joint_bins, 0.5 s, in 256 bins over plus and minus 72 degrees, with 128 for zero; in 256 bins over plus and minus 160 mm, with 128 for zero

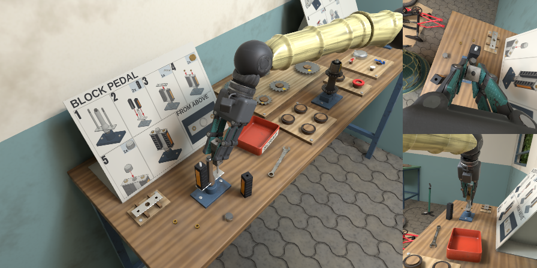R joints 120 61 72 112 116 61 -19, 715 -209 136, 22 49 -84, 91 -41 0, 22. Torso joints 485. Camera 525 294 667, 31 -68 -66, -93 -37 -6

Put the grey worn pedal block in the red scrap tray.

137 132 129 127 128 136 140 29 127
